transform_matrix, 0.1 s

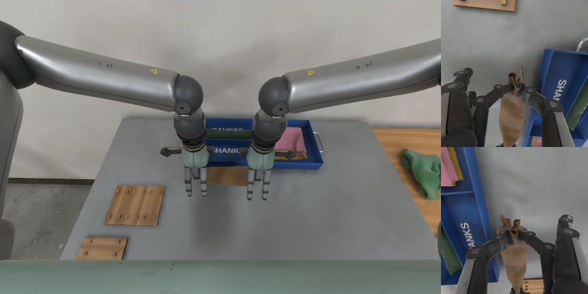R 421 -114 116, -1 0 -100, -100 1 1, 2, tips 0 -12 144, 23 83 143, 0 7 144, -23 84 143. L 428 71 115, -1 0 -100, 100 -1 -1, 1, tips 0 12 143, 23 -78 145, 0 -7 144, -23 -77 145. Base. Head 0 54. Camera 129 0 671, 58 0 -82, 0 -100 0
right matrix: -0.015 -1.000 -0.013 0.421 -1.000 0.015 -0.003 -0.114 0.003 0.013 -1.000 0.116; gripper: 0.002; thumb: 0.000 -0.012 0.144; index: 0.023 0.083 0.143; middle: 0.000 0.007 0.144; ring: -0.023 0.084 0.143
left matrix: 0.015 1.000 -0.014 0.428 1.000 -0.015 0.003 0.071 0.002 -0.014 -1.000 0.115; gripper: 0.001; thumb: 0.000 0.012 0.143; index: 0.023 -0.078 0.145; middle: 0.000 -0.007 0.144; ring: -0.023 -0.077 0.145
base: 0.000 0.000 0.000
head: -0.001 0.949

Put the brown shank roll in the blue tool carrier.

right matrix: -0.021 -1.000 -0.013 0.432 -1.000 0.021 -0.002 -0.120 0.003 0.013 -1.000 0.117; gripper: 0.000; thumb: 0.000 0.008 0.133; index: 0.023 0.088 0.140; middle: 0.000 -0.022 0.126; ring: -0.023 0.089 0.140
left matrix: 0.022 1.000 -0.014 0.440 1.000 -0.022 0.002 0.065 0.002 -0.014 -1.000 0.116; gripper: 0.000; thumb: 0.000 -0.008 0.133; middle: 0.000 0.022 0.126; ring: -0.023 -0.078 0.145
head: -0.003 0.949
